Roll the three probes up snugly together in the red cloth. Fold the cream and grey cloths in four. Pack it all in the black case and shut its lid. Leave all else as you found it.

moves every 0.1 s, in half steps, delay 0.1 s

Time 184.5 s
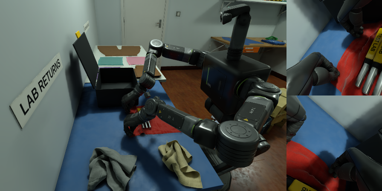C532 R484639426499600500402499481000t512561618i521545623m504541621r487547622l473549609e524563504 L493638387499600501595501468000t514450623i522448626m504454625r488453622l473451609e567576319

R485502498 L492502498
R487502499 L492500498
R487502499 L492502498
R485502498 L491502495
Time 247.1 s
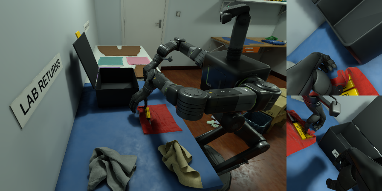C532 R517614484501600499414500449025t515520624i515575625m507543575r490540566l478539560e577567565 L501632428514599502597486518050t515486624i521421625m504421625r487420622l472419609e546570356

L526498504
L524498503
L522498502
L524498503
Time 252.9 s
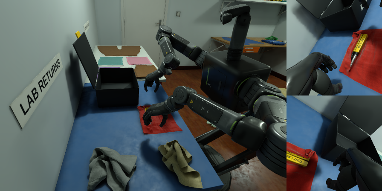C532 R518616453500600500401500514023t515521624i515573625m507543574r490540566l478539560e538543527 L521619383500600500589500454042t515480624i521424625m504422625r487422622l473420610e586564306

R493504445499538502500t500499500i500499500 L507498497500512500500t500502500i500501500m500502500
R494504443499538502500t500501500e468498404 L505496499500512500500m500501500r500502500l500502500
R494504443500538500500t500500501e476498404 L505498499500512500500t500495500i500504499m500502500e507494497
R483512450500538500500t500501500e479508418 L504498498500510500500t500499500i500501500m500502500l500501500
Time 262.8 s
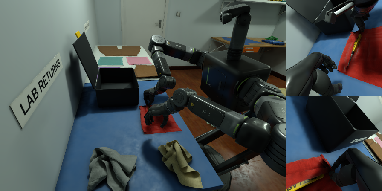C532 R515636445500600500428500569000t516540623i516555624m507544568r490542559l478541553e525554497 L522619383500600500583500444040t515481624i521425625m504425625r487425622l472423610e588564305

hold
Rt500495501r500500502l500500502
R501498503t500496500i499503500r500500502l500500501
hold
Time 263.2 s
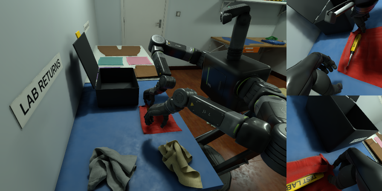C532 R515636445500600500428500569009t515529625i515564626m507543574r490541563l478539559e525554497 L522619383500600500583500444040t515481624i521425625m504425625r487425622l472423610e588564305

Rr500500502
Rr500499501
hold
R503496502t500499500i500502500r500499501
R506484506
R508470510t500499500
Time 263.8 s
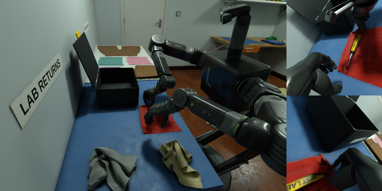C532 R515636445500600500428500569013t515527624i515566626m507543574r490540565l478539559e525554497 L522619383500600500583500444040t515481624i521425625m504425625r487425622l472423610e588564305

R512460512t500498500i500502500e509472517
R512460512e510472511
R508474507
hold
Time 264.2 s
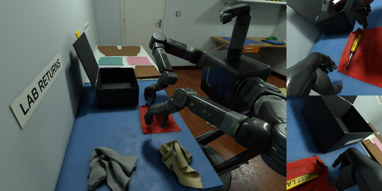C532 R517630447499600500428500570016t515525624i515569626m507543574r490540566l478539559e526550499 L522619383500600500583500444040t515481624i521425625m504425625r487425622l472423610e588564305

hold
R502498501
hold
hold
R506488517500486500500t500498500i500502500 L500498507500496500500t500501500l500499500
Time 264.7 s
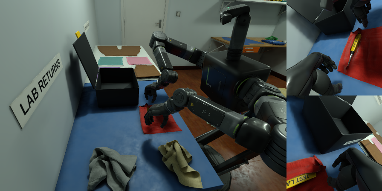C532 R517629447500600500428500570016t515525624i515569626m507543574r490540566l478539559e526549500 L522619383500600500583500444040t515481624i521425625m504425625r487425622l472423610e588564305

R510478534500472500500 L499498513500492500500i500499500m500499500
R513472545500462500500t500497500i500502500 L498496520500488500500
R515474546500462500500 L499496521500486500500t500501500r500499500l500499500
R514472543500462500500t501498500i500502500 L499498518500486500500
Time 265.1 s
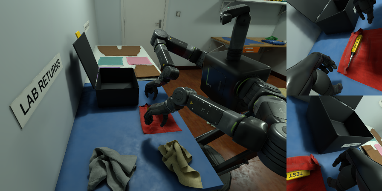C532 R518626452500600500419500558019t514523624i515571626m507543574r490540566l478539559e529547508 L522619384500600500585500448042t515481624i521425625m504425625r487425622l472422610e586564306

R514472543500462500500e541484585 L499498518500486500500t500501500i500499500m500499500
R515472541500462500500t500498500i500503500e546488588 L497498517500488500500t500501500
R515474541500462500500e551498591 L499498518500488500500
R512480535500462500500t500497500i500502499e551504586 L498500520500486500500
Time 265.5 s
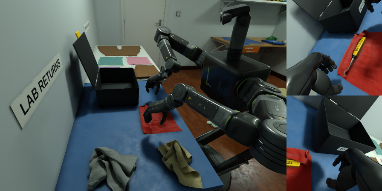C532 R521621460500600500406500535022t515521624i515573626m507543574r490540566l478539559e536544524 L521619388500600500590500456043t515482624i521424625m504424625r487424622l472422610e582563308

R507486532500462500500t500498500 L497500524500484500500
R501490526500466500500t500497500i500502500 L495500527500482500500
R500494516500478500500 L496500526500482500500
L497500517499488502500
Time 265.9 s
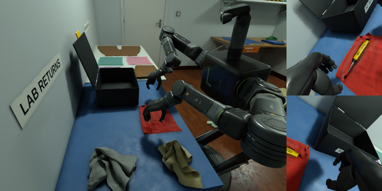C532 R522618466500600500401500510026t515518624i515575625m507543574r490540566l478539559e547546540 L520619392500600500594500466044t515482624i521424625m504423625r487424622l472422610e577563312

R501498498500498500500
L503498499
hold
hold
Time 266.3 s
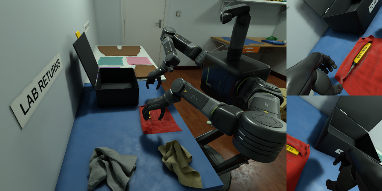C532 R522618467500600500400500506028t515517624i515576626m507543574r490540566l478539559e548547542 L520619394500600500596500471044t515482624i521424625m504423625r487424622l472422610e574563314

hold
L501498498
L502498497
hold
hold
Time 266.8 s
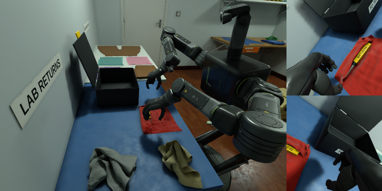C532 R522618467500600500400500506028t515517624i515576626m507543574r490540566l478539559e548547542 L520619394500600500596500471044t515482624i521424625m504423625r487424622l472422610e574563314

R503498499
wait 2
R490494508500488500500t500495500i500505500 L499498509501494503500t500497500i500501500
R479492520500474500500t500498500i500502500 L498498520503488507500t501493499i500503500m500502500r500501500l500501500
R473488530500468500500t500497500i500503500 L497500528501484510500t500498500i500501500m500501500
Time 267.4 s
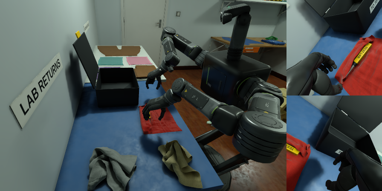C532 R521617468500600500400500501031t515515624i515579626m507543574r490540566l478539559e549547543 L520619395499600500596501473042t515481624i521424625m504424625r487424622l472422610e574563314

R473490530500466500500t501500500i500500499 L498498531501482510500t500494500i500504500m500503500r500502500l500502500
R474488529499466502500i500500499 L496498530503482511500t500501500i500501500m500501500e468498530
R474490529500466500500i500501500e549540543 L495500527503482511500t500495500i500503500m500502500r500502500l500502500
R483490529500466500500i500501501 L495506532502484513500t500503500i500499500
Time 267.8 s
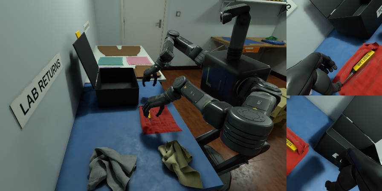C532 R515615474500600500402500479032t515514624i515579625m507543574r490540566l478539559e559553554 L518619401492600501598508485035t515477624i521427625m504426625r487426622l472424610e568563319

R492494530500466500500t500499500i500501501 L496512537501486514500t500502500i500500501
R498494531499466502500 L496516542501486514500i500499500m500501500
R500496531502466501500t500498500i500501500 L497518545500484516500m500499500r500501500l500501500
R500494531502466501500 L495518544500484516500i500501499m500501500
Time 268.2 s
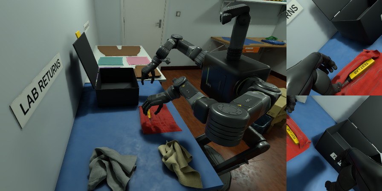C532 R513615480501600499410500457034t515513624i515581626m507543574r490540566l478539559e569561561 L517622408483599500598517495036t515478624i521427625m504427625r487427622l472425610e560566327

R499494530500464500500t500498500i500501500 L495518544501484517500t500501500i499500500m500499500r500501500e459520562
R499494530500464500500 L495518539501486514500t500496500i500502500m500501500
R500494528500466500500i500501500 L495518539501486514500t500499500i500501500m500501500
R500496519500478500500 L498524527501490510500t500495500i500502500m500502500
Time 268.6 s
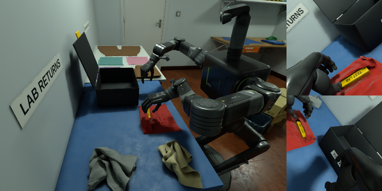C532 R512614486501600500422500437036t515512624i515582626m507543574r490540566l478539559e576566564 L515626417473596498596528505034t515477624i521428625m504427625r487428622l472426610e552570339

L499528513t500501500i500500501
L500532504
L500530504
L502518504i500500499
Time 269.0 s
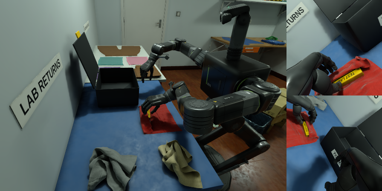C532 R512614488501600500427500432036t515511624i515582626m507543574r490540566l478539559e579568565 L514632420470595498595531508033t515477624i521429626m504429625r487428622l472426610e549576345

hold
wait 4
L501498498
R502496497 L502498497
hold
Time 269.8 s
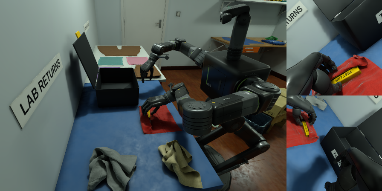C532 R512614488501600500427500432036t515511624i515582626m507543574r490540566l478539559e579568565 L514633421470595498595531508034t515477624i521429625m504429625r487428622l472426610e549577346

L502498497
hold
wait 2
L501500498
L501502498
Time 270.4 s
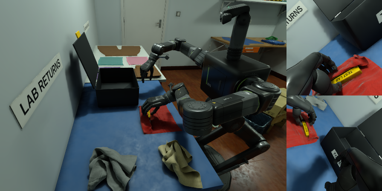C532 R512614488501600500427500432036t515511624i515582626m507543574r490540566l478539559e578567565 L514633420470595498595531508034t515477624i521429625m504429625r487428622l472426610e549577346

L501504498
L501504498e498494503
Le499498506
L502502501
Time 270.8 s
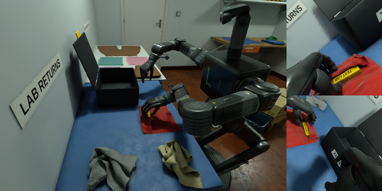C532 R512614488501600500427500432036t515511624i515582626m507543574r490540566l478539559e578567565 L514634420470595498595531508034t515477624i521429625m504429625r487428622l472426610e549578346

L502502501
L501504498
hold
L501502498
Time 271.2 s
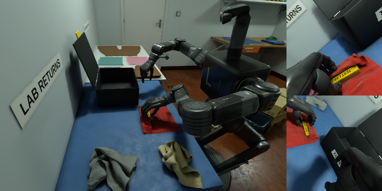C532 R512614488501600500427500432036t515511624i515582626m507543574r490540566l478539559e578567565 L514635420470595498595531508034t515477624i521429625m504429625r487428622l472426610e549578346

L501502498
hold
hold
L503498499m500499501
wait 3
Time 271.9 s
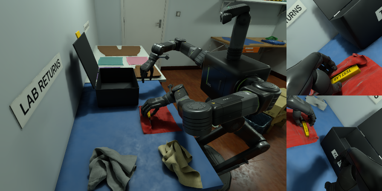C532 R512614488501600500427500432036t515511624i515582626m507543574r490540566l478539559e578567565 L514635420469595498595531508034t515477624i521429625m504429625r487428622l472426610e549578346

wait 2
Li500499500r500504500l500504500
L504500498t500493499i500503500m500502499r500506500l500506500
L505500499t501487498i500506499m500504499
L507498500t501484497i500508499m500505499
L507498500t501490498i500505499r500502500l500502500
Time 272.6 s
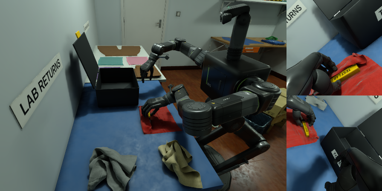C532 R512614488501600500427500432036t515511624i515582626m507543574r490540566l478539559e578567565 L514635420469595498595531508025t516471623i521432625m504430625r487433622l472431610e549578346

L505498499t500493498i500504499m500504499r500503500l500503500
L505498499t500502500i500500501m500503500r500504500l500504500
L505498499t500502501
L507496500
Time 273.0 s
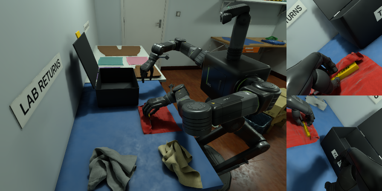C532 R512614488501600500427500432036t515511624i515582626m507543574r490540566l478539559e578567565 L515635420469595498595531508016t516466622i521436625m504434624r487437622l472435610e549578346

Lt500498500i500502499m500502500r500501500l501502500
L507498500t500496499i500503499m500503500r500502500
L507496500t499500502i500503501m500503501r500501500
L507496500t499501502i500501501m500503501r500503500l500502500
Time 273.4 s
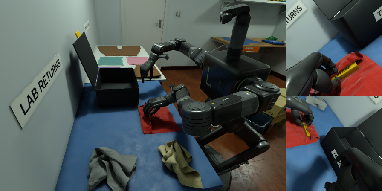C532 R512614488501600500427500432036t515511624i515582626m507543574r490540566l478539559e578567565 L516635421469595498595531508013t516464622i521438624m504436625r487439622l473437610e549579346

L507496500t499500502i500503501m500504501
L505498499t500499500i500501500m500501500r500504500l500504500
Lt501493498i500505499m500503499r500504500l500504500
Lt500498499i500502499m500502499r500501500l500502500
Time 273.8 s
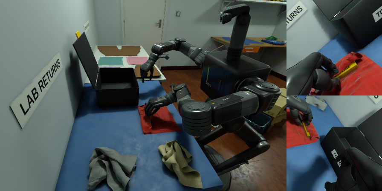C532 R512614488501600500427500432036t515511624i515582626m507543574r490540566l478539559e578567565 L517635421469595498595531508011t515465624i521440625m504438626r487442622l473440610e549578347

Lt500501500i500501500m500504499r500498500l500498500
Lm500504500
hold
Lm500503500
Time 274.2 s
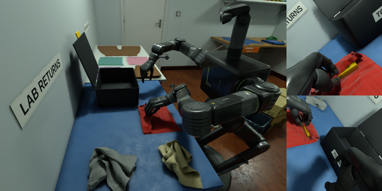C532 R512614488501600500427500432036t515511624i515582626m507543574r490540566l478539559e578567565 L517634421469595498595531508008t515464624i521441625m504441626r487441622l473439610e549578347

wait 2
L505500499
L508500498
L512502500
L512502500m500502499
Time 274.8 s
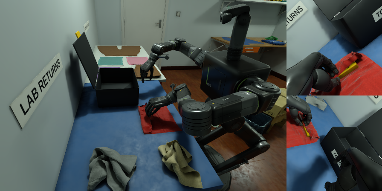C532 R512614488501600500427500432036t515511624i515582626m507543574r490540566l478539559e578567565 L518634421469595498595531508008t515464624i521441625m504442626r487441622l472439610e549578347

L513502501
L514502499
L514500499
L513500498
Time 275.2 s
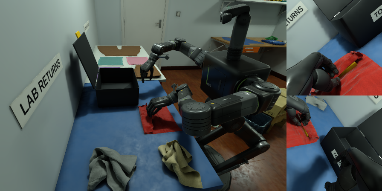C532 R512614488501600500427500432036t515511624i515582626m507543574r490540566l478539559e578567565 L520634421469595498595531508008t515464624i521441625m504443625r487441622l472439610e549579347

L512502500m500501500
L512504500
L513506501
L512508500t500502500i500499500m500499500r500499500l500499500
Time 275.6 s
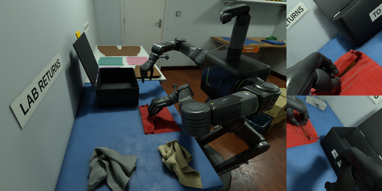C532 R512614488501600500427500432036t515511624i515582626m507543574r490540566l478539559e578567565 L521635421469595498595531508008t515464624i521441625m504443625r487441622l472439610e549580347

L512508500m500497501r500498500l500498500
L514508499
Lm500498500
Li500504499
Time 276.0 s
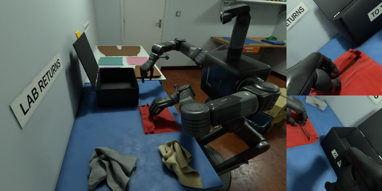C532 R512614488501600500427500432036t515511624i515582626m507543574r490540566l478539559e578567565 L523635421469595498595532508013t515466624i521437626m504441626r487439622l472437610e549581348

Li500505499m500499500
hold
hold
Li500503499
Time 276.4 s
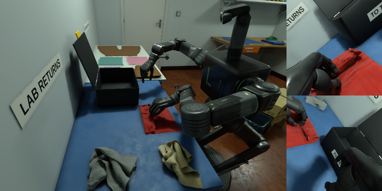C532 R512614488501600500427500432036t515511624i515582626m507543574r490540566l478539559e578567565 L524636421469595498595531508011t515466624i521441625m504440625r487439622l472437610e549581348

Li500499500
hold
hold
hold
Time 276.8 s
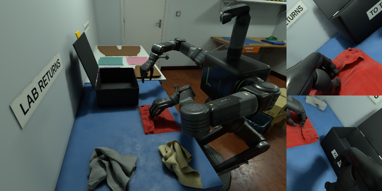C532 R512614488501600500427500432036t515511624i515582626m507543574r490540566l478539559e578567565 L524636421470595498595531508011t515466624i521440625m504440625r487439622l472437610e549581348

hold
L505490496t500503500i500497500m500498500r500498500l500498500
L508480495t500504500i500496500m500497500r500497500l500497500e498484499
L509474493i500496500m500496500r500496500l500497500
L508474491t500503500i500497500l500497500
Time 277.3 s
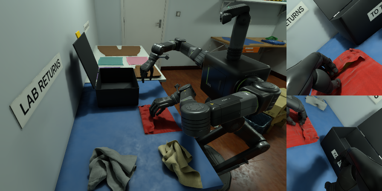C532 R512614488501600500427500432036t515511624i515582626m507543574r490540566l478539559e578567565 L524634421469595498595531508017t515469624i521437625m504438625r487437622l472435610e549580347

L498474471499500495500t500504500i500497500m500496500r500497500l500496500
L490472450500500488500i500497500r500497500
L483470434500500484500t500504500i500496500m500496500r500496500l500496500e538464425
L483470431501500482500e543462423
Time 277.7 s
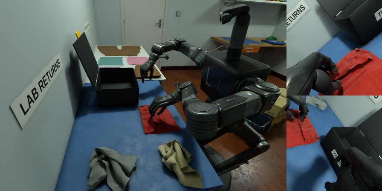C532 R512614488501600500427500432036t515511624i515582626m507543574r490540566l478539559e578567565 L523629414474597498596526508025t515473624i521433625m504433625r487433622l472431610e551576341

L483470434501500482500t500504500i500496500m500496500r500496500l500496500e545464432
L485474440502500485500e544472442
L488480461501500491500
L497492482500500496500
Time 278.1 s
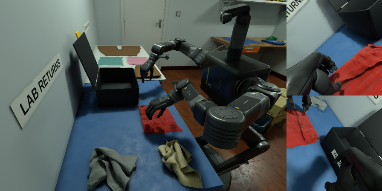C532 R512614487501600500427500432036t515511624i515582626m507543574r490540566l478539559e578567565 L520624402485599499599515508033t515477624i521429625m504429625r487429622l472427610e560569328

hold
hold
hold
L495500516499498497500t500505500i500495500m500495500r500495499l500495500
